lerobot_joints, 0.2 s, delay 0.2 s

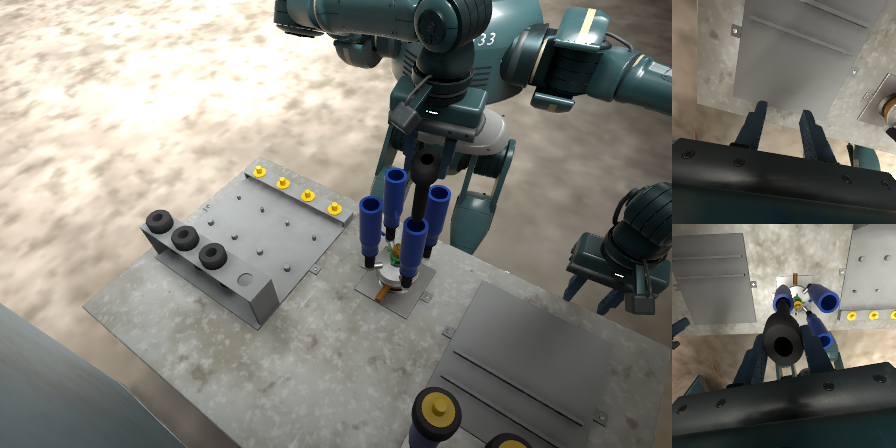R joints 118 -4 -88 63 -64 103 -115, 438 77 1145, -1 -1 -100, 8 -100 1, 39. L joints 101 74 -99 108 -87 90 -147, 416 367 950, 1 0 -100, -4 -100 0, 40. Torso joints 363. Base. Camera 868 186 1537, -54 -34 -77, -48 88 -5
{"right_j1.pos": 117.8, "right_j2.pos": -3.8, "right_j3.pos": -88.3, "right_j4.pos": 62.8, "right_j5.pos": -64.3, "right_j6.pos": 102.6, "right_j7.pos": -115.0, "right_grip.pos": 36, "left_j1.pos": 100.6, "left_j2.pos": 73.5, "left_j3.pos": -98.8, "left_j4.pos": 108.4, "left_j5.pos": -87.1, "left_j6.pos": 89.9, "left_j7.pos": -147.4, "left_grip.pos": 36, "t1.pos": 362.8, "forward.pos": 0.0, "left.pos": 0.0, "turn_left.pos": 0.0}

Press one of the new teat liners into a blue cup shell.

{"right_j1.pos": 115.8, "right_j2.pos": -2.7, "right_j3.pos": -89.3, "right_j4.pos": 66.2, "right_j5.pos": -65.5, "right_j6.pos": 100.2, "right_j7.pos": -113.6, "right_grip.pos": 33, "left_j1.pos": 100.6, "left_j2.pos": 73.6, "left_j3.pos": -98.8, "left_j4.pos": 108.4, "left_j5.pos": -87.1, "left_j6.pos": 89.9, "left_j7.pos": -147.4, "left_grip.pos": 36, "t1.pos": 362.8, "forward.pos": -0.1, "left.pos": 0.0, "turn_left.pos": 0.0}
